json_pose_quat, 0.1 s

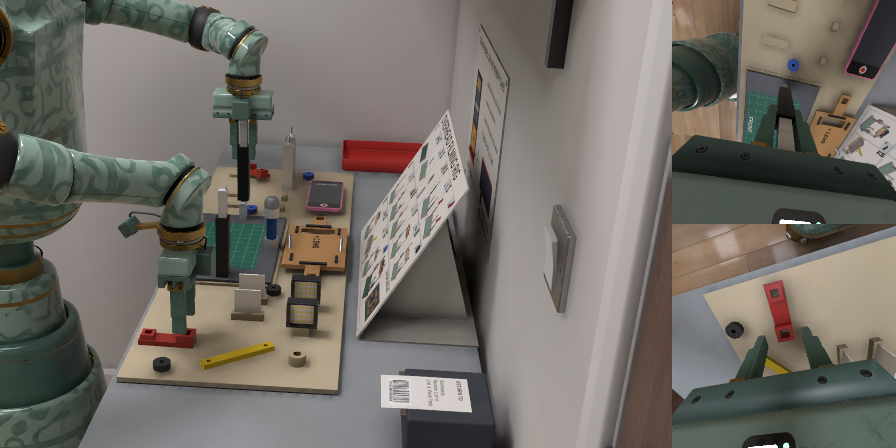R 400 -332 58, 0 0 -100, 3 100 0, 47. L 424 144 159, 0 0 -100, 100 0 0, 21. Base. Camera 656 -1549 741, -3 92 -39, 100 5 4
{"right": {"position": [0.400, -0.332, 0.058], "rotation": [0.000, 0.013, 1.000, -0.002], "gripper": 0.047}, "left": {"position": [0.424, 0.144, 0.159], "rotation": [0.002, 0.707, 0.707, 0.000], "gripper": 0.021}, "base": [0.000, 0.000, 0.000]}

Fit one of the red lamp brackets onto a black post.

{"left": {"position": [0.424, 0.145, 0.156], "gripper": 0.001}}
